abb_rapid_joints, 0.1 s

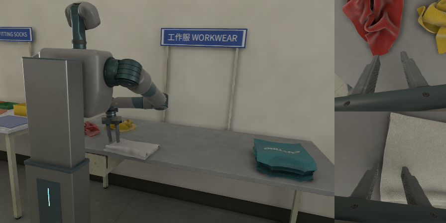R joints 65 8 -98 106 -115 94 105, 431 33 834, -1 -13 -99, -8 -99 13, 50. L joints 99 45 -116 105 91 -70 -67, 590 270 971, 0 0 -100, 82 -58 0, 46. Torso joints 795. Base. Camera -874 -691 1375, 94 26 -22, 28 -96 5
T_ROB_R: MoveAbsJ [65.3,8.3,-97.5,105.7,-114.8,94.0,104.6], vmax, fine, tool0;
T_ROB_R: g_MoveTo 49.8;
T_ROB_L: MoveAbsJ [99.3,45.0,-115.8,105.4,91.0,-69.8,-66.5], vmax, fine, tool0;
T_ROB_L: g_MoveTo 46.2;
Set_torso [795.0];
Set_base [0.0,0.0,0.0];

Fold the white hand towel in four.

T_ROB_R: MoveAbsJ [65.2,8.4,-97.7,105.8,-115.0,93.9,104.6], vmax, fine, tool0;
Set_base [0.0,0.1,0.0];
